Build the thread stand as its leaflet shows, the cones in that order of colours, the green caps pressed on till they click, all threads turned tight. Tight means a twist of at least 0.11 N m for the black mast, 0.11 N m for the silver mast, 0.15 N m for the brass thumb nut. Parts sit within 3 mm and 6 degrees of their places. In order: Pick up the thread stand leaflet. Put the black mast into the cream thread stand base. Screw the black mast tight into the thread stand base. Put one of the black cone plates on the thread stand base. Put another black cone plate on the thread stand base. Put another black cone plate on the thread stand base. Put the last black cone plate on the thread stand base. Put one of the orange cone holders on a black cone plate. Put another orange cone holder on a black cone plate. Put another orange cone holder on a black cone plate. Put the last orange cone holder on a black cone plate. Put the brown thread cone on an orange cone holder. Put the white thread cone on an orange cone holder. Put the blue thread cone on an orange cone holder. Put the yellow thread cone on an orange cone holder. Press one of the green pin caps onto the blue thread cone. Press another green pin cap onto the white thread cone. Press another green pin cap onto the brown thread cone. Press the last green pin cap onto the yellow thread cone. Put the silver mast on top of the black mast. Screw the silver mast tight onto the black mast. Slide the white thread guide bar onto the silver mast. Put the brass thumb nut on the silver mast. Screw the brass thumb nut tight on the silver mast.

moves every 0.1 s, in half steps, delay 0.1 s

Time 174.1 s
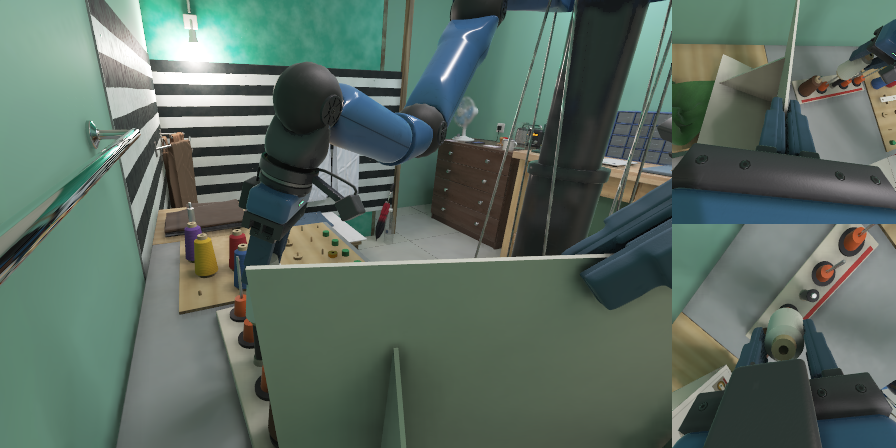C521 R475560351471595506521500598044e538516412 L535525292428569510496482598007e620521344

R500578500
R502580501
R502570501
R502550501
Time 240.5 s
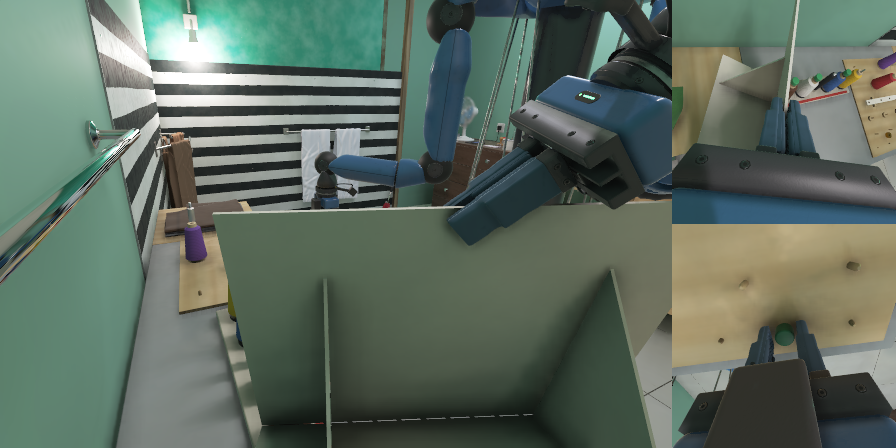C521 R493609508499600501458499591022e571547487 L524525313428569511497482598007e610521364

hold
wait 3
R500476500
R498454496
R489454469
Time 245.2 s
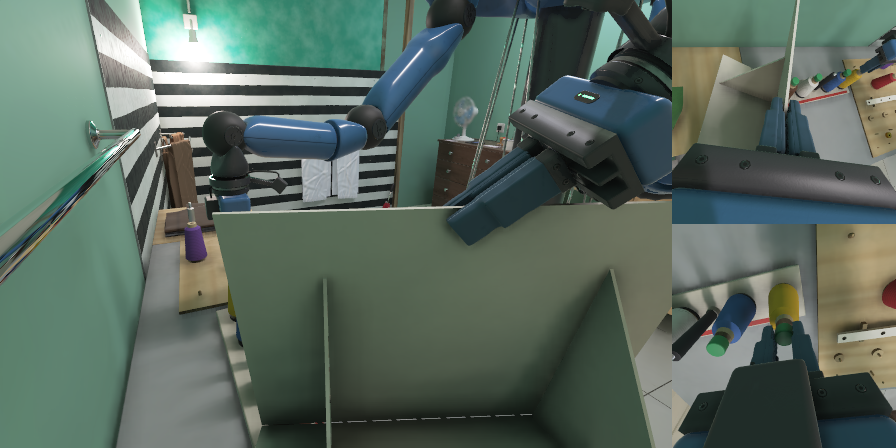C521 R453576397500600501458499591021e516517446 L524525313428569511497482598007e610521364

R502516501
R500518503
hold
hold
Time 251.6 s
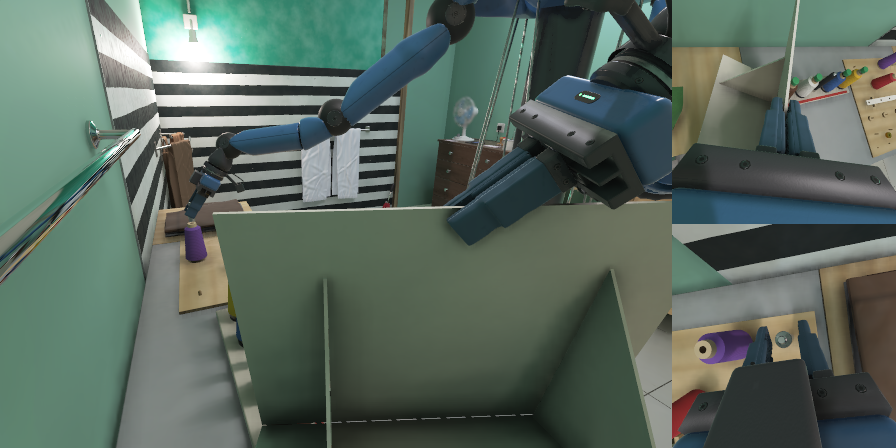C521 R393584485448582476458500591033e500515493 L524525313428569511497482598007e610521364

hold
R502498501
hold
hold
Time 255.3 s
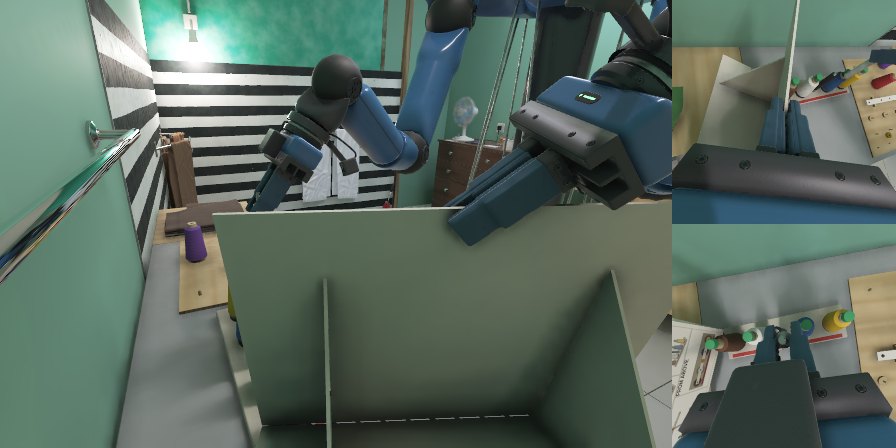C521 R470545371448582477459499591017e541531445 L524526313428569511497482598007e610521364

hold
hold
hold
hold
R492498484
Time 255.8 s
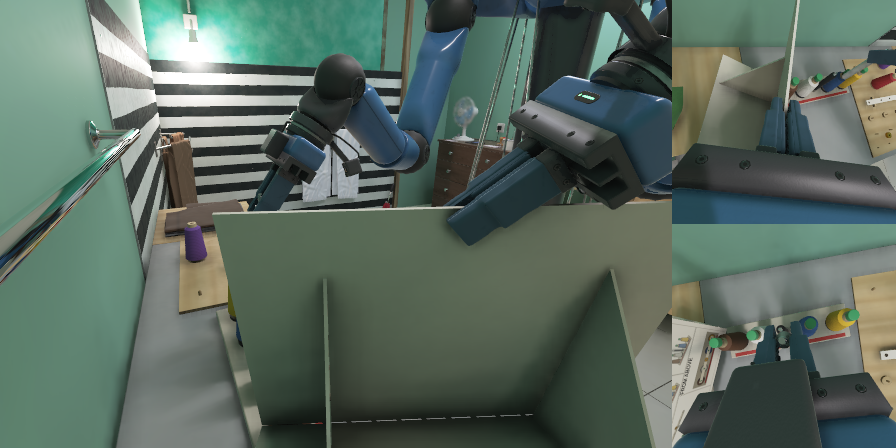C521 R471545370448582477458499591017e541531444 L524526313428569511497482598007e610521364

R485500468
R488500470
R494500482
R498506496
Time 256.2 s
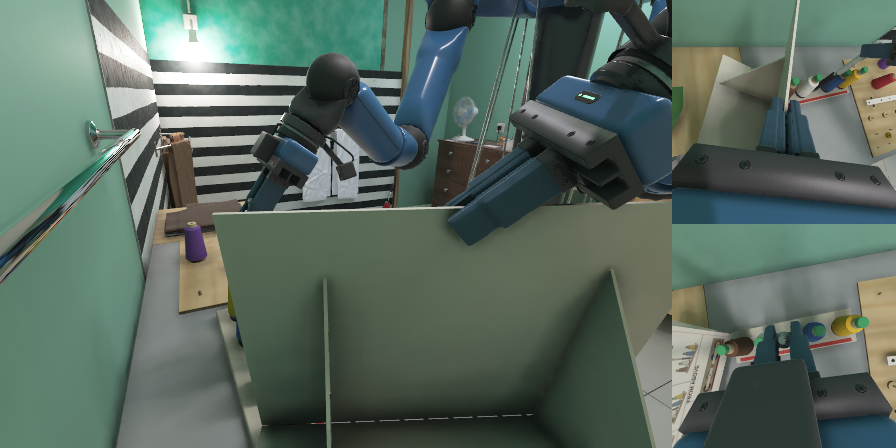C521 R468545364448582477459499591017e539527440 L524526313428569511497482598007e610521364

R502512501
R502518504
R500518503
R502510501
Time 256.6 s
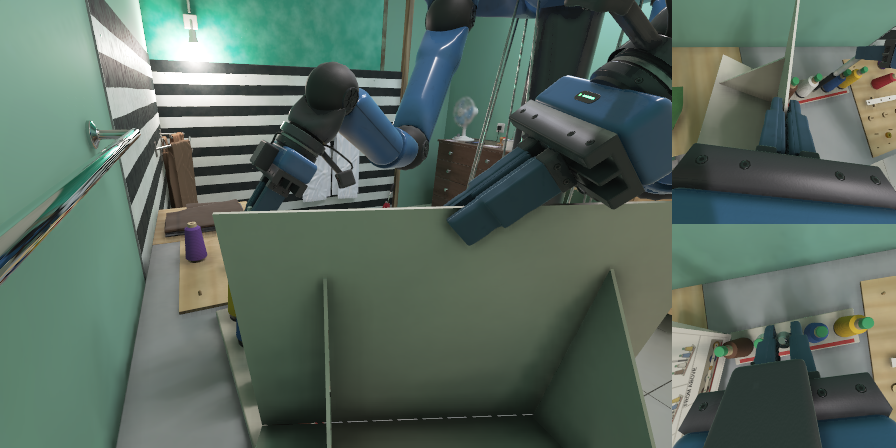C521 R468549364448582477458499591017e539528441 L524525313428569511497482598007e610521364

R502502501
hold
hold
R500502500500500500510
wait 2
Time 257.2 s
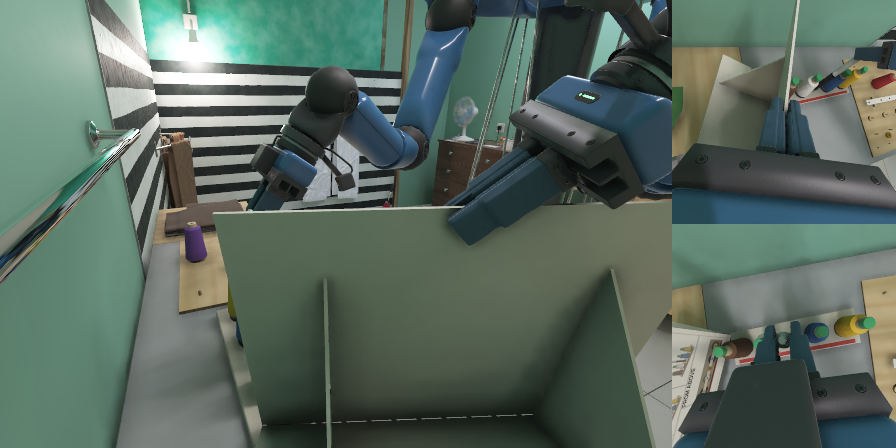C521 R468549364448582476458500591017e539528441 L524525313428569511497482598007e610521364

hold
R502500501504500495500
R503500502508500483500
R503502502511500476500
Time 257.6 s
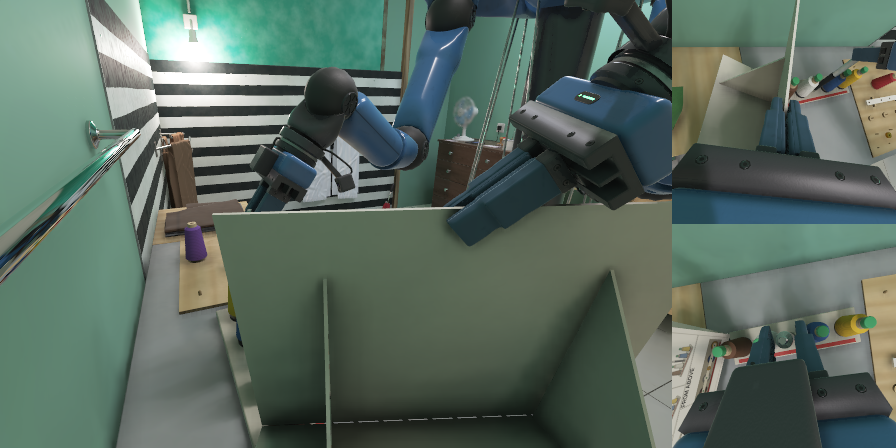C521 R468550364449583478458499591027e539528440 L524526313428569511497482598007e610521364

R500502503512500471500
R503502502513500470500
R503502502515500468500
R503502502515500468500
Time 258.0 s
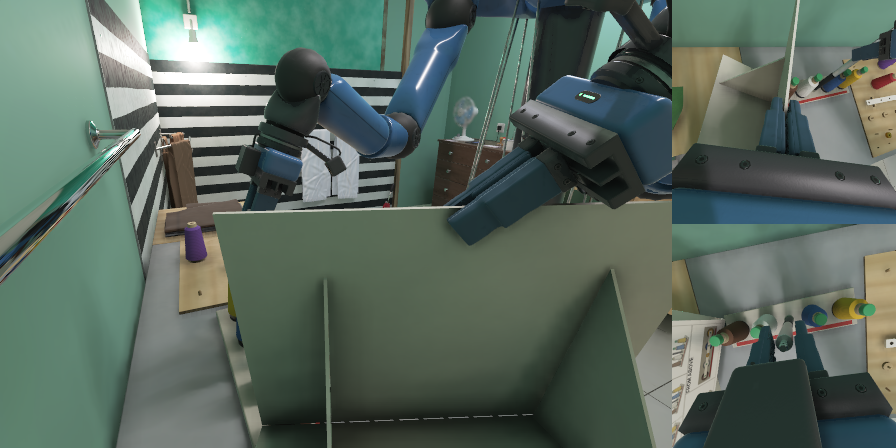C521 R468551364468594486458499591027e532520435 L524525313428569511497482598007e610521364

R505500504513500470500
R505498504512500471500
R503498502511500473500
R503498502508500481500
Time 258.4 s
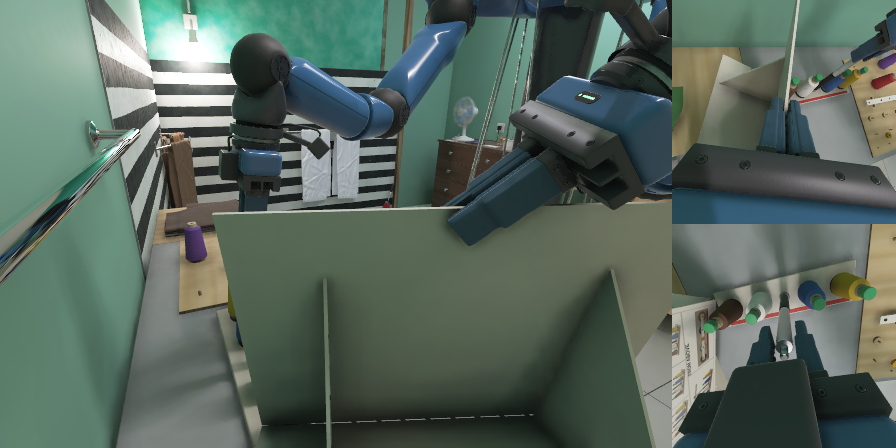C521 R469551365490599497458499591027e523507429 L524525313428569511497482598007e610521364

hold
hold
hold
hold
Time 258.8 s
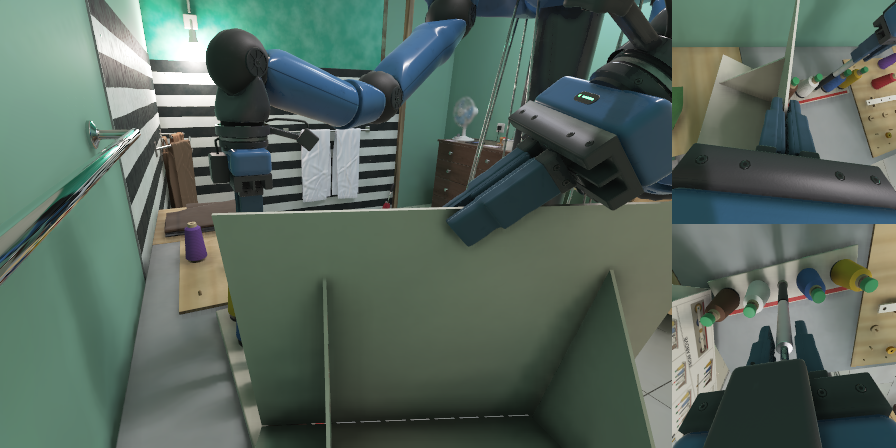C521 R469551365499600500458499591027e520502427 L524526313428569511497482598007e610521364

R502500501500500500473
hold
hold
hold
hold
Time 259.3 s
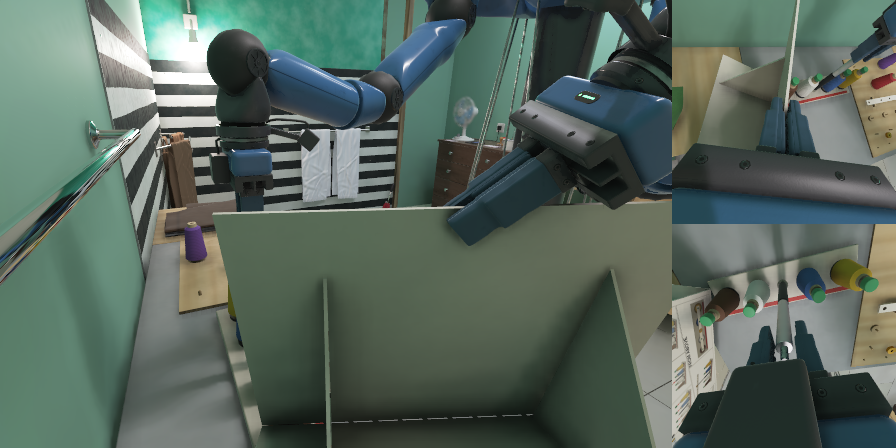C521 R469551365499600500458499591027e520502427 L524526313428569511497482598007e610521364

R500498503
R500498503500508500500
R499498502500546500500
R499498502500586500500
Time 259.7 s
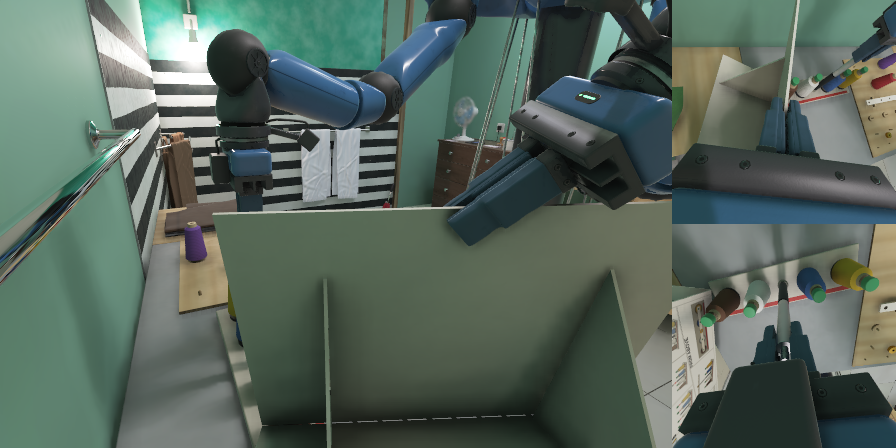C521 R469551365499600500460500592017e520502427 L524526313428569511497482598007e610521364

R502498501500604500500
R502498501499606502500
R502498501499606502500
R499498502499606502500
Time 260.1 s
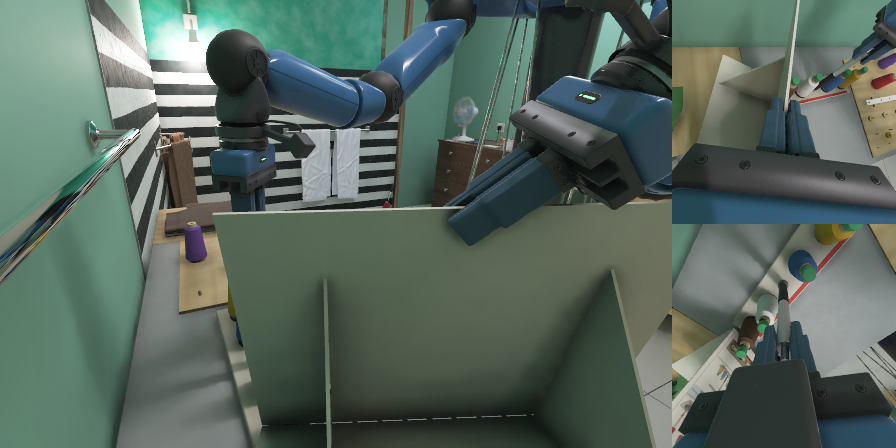C521 R469551365499600500532500595017e520502427 L524526313428569511497482598007e610521364

R499498502499606502500
R499498502499606502500
R500498500499606502500
R500498500499606502500
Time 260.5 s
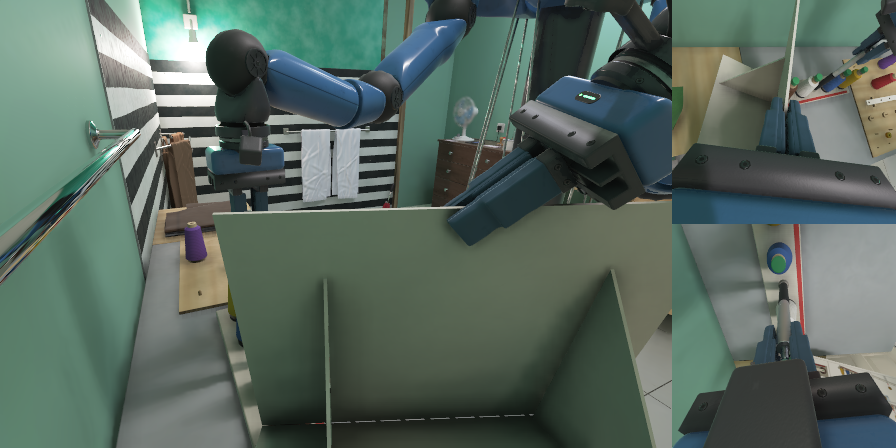C521 R469551365500600500591500541017e520502427 L524526313428569511497482598007e610521364

R499498502499606502500
R499498502499600502500
R499498502500562503500
R500498500500520503500
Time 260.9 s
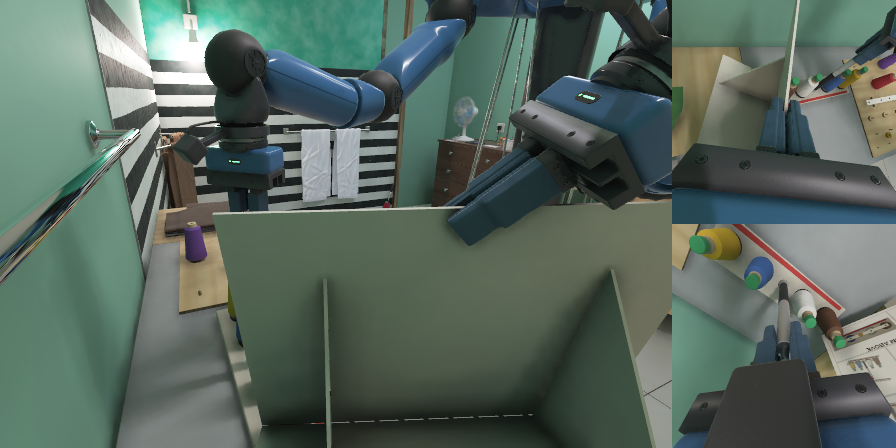C521 R469551365500600500593500462017e519501426 L524526313428569511497482598007e610521364

hold
R499498502
hold
hold
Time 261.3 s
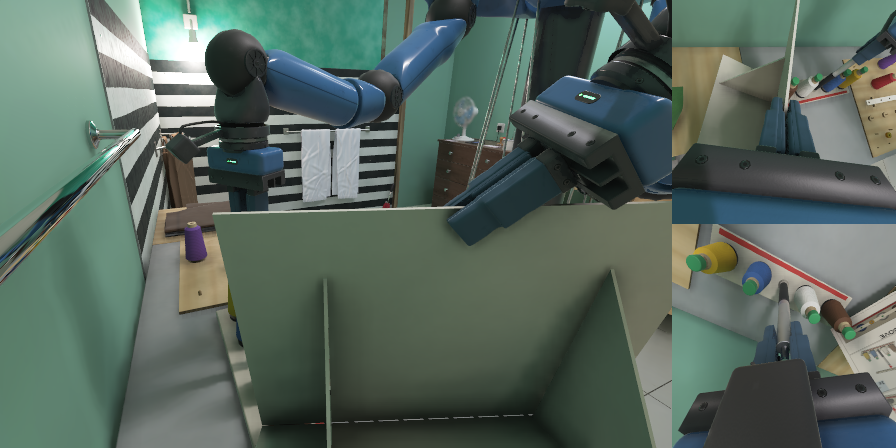C521 R469551365500600501589500454017e520501426 L524525313428569511497482598007e610521364

R499498502500500503510
hold
hold
hold
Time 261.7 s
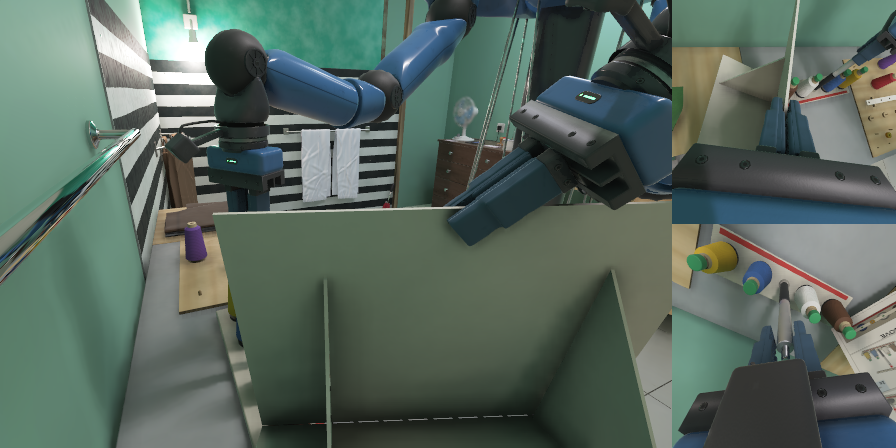C521 R469551365500600501589501454027e519501426 L524526313428569511497482598007e610521364

R502500501500474500500
R503498500500430500500
R502498501500402500500
R502500501500394500500
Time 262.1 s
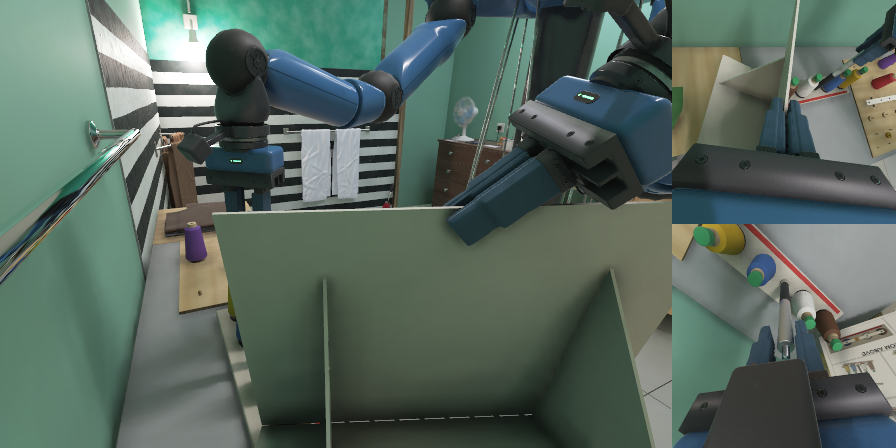C521 R469551365499600500599501488027e520501426 L524526313428569511497482598007e610521364

R502500501500392500500
R502498501501392498500
R500498503501392498500
R499498502500392500500
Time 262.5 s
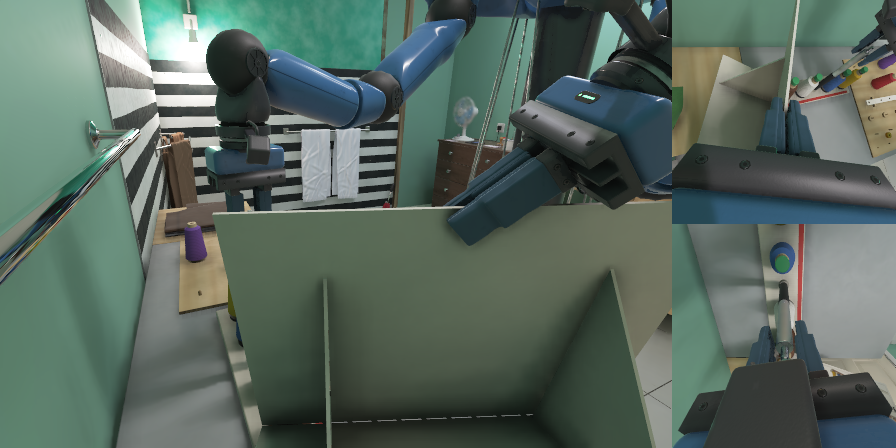C521 R469551365500600500576500566027e520502427 L524525313428569511497482598007e610521364

R502500501500392500500
R502500501502392501500
R502498501502392501500
R502498501501392498500
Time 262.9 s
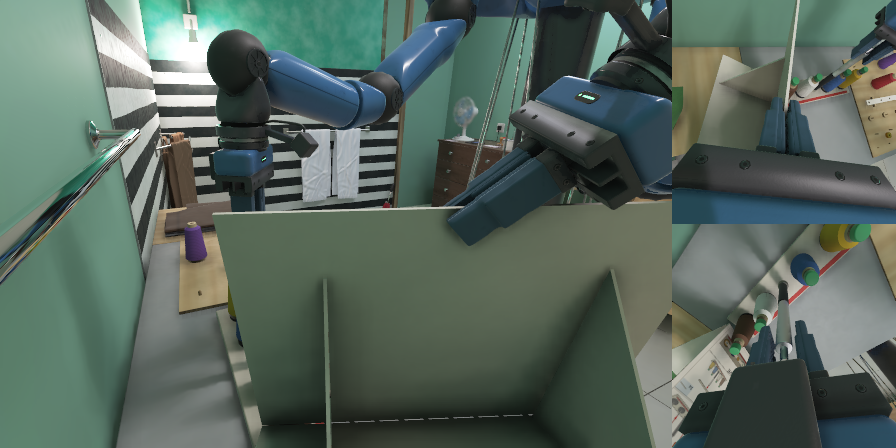C521 R469551365499600500502500600027e520502427 L524526313428569511497482598007e610521364

R500500500501392498500
R500498500500392500500
R502498501500394500500
R502500501503392500500
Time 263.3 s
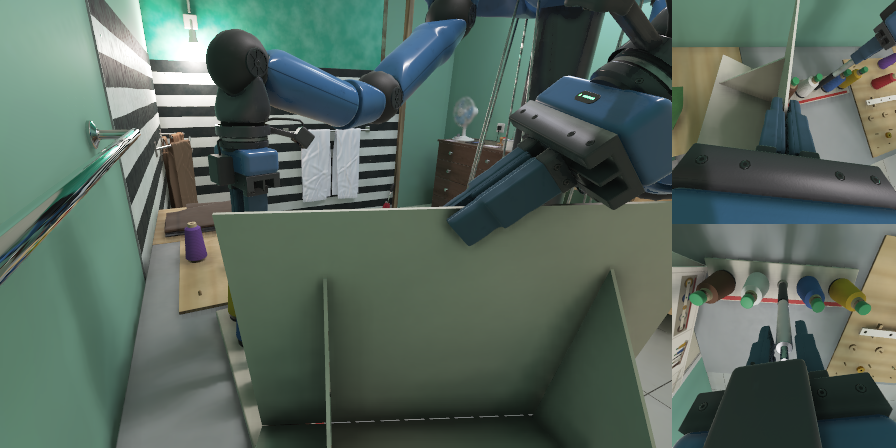C521 R469551365499600500427499568027e520502427 L524526313428569511497482598007e610521364

R502500501503392500500
R500498500500392500500
R499498502500392500500
R500498503500392500500
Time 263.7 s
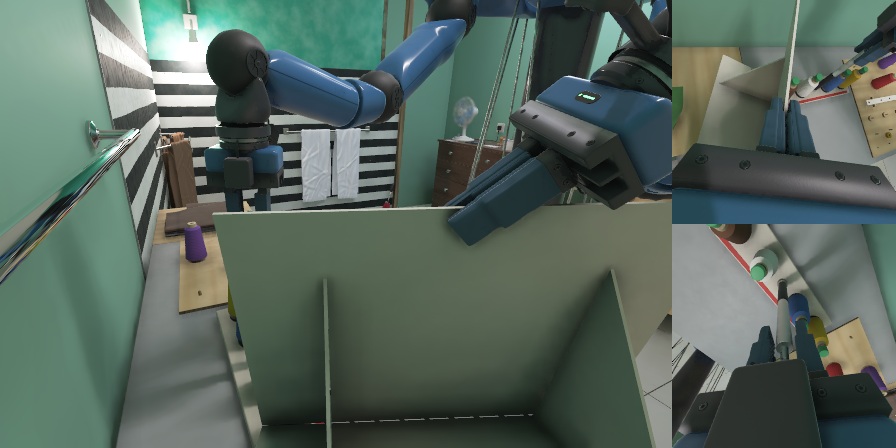C521 R469551365499600500400499491027e520502426 L524526313428569511497482598007e610521364

R502498501500392500500
R502498501501394498500
R502498501501392498500
R500500500500392500500
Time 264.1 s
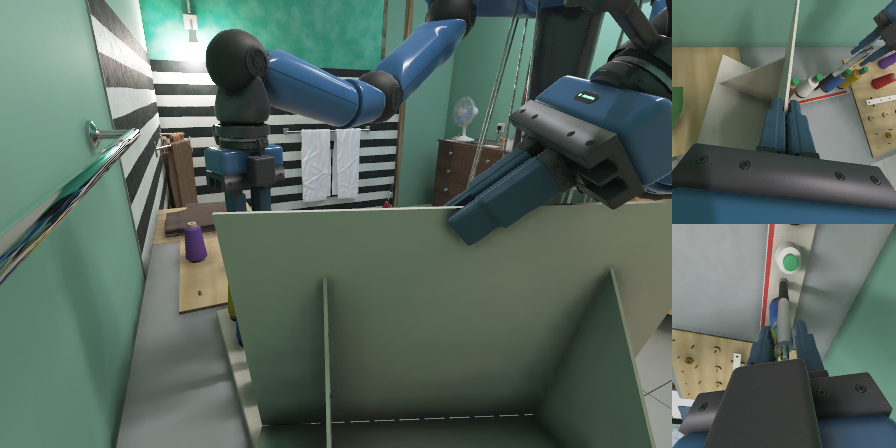C521 R469551365500600500439500421027e520502427 L524525313428569511497482598007e610521364

R500500500500392500500
R502498501500392500500
R502498501500392500500
R502498501500392500500
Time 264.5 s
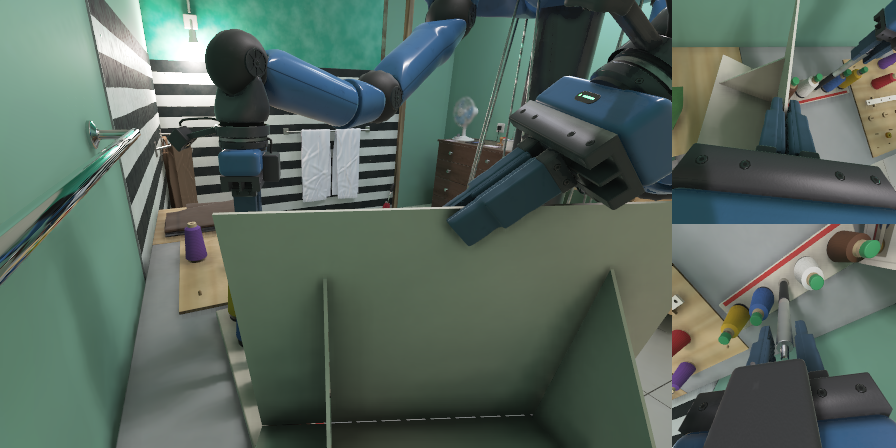C521 R469551365500600500518500402027e520501426 L524526313428569511497482598007e610521364

R502498501500418500500
R502500501500462500500
R499500502
hold
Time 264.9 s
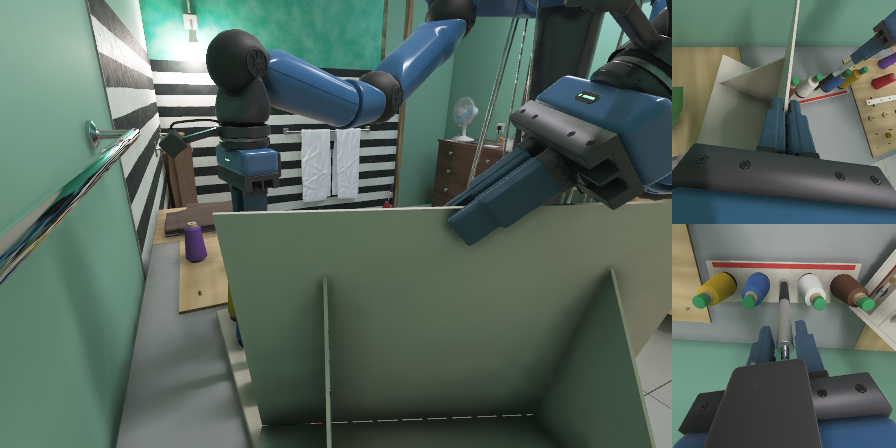C521 R469551365500600500562501422027e520502427 L524525313428569511497482598007e610521364

hold
R502498501500500500473
hold
hold
hold
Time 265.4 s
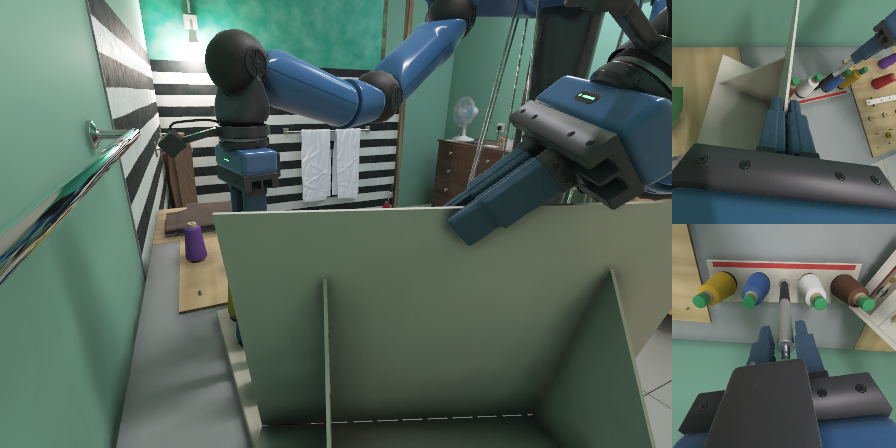C521 R469551365500600500562501422025e520501427 L524525313428569511497482598007e610521364

hold
hold
R500498503500524500500
R500498503499570502500
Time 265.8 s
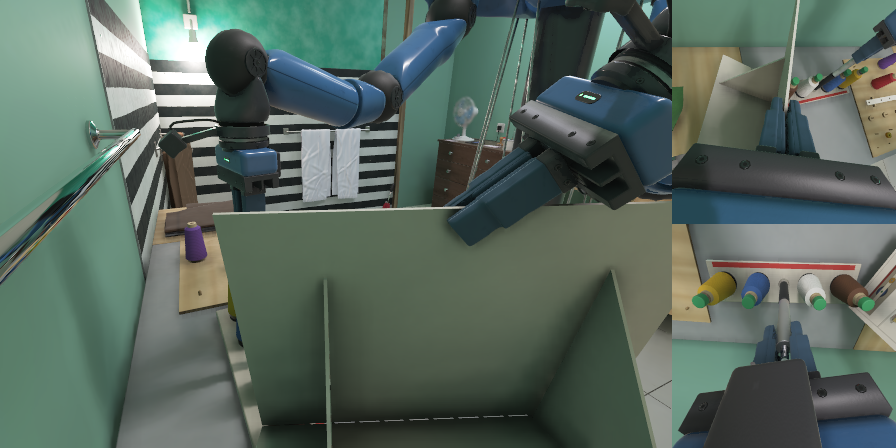C521 R469551365500600500560500420017e520501426 L524526313428569511497482598007e610521364

R502498501499600502500
R500500500500606500500
R499500502500606500500
R500500503499608502500
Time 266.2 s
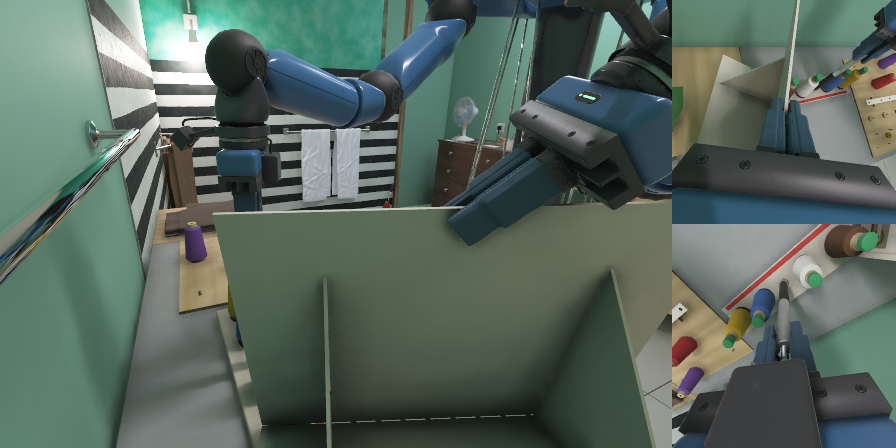C521 R469551365500600500490500400017e520501426 L524525313428569511497482598007e610521364

R500500503499608502500
R500500500500608500500
R500500500500608500500
R500500503499608502500
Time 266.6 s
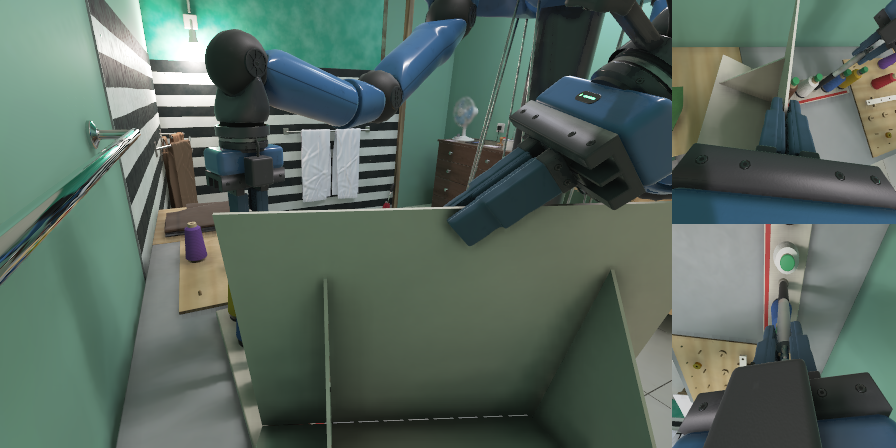C521 R469551365500600500419500441017e520501427 L524525313428569511497482598007e610521364

R500500503499608502500
R499500502499608502500
R499500502499608502500
R499500502499608502500
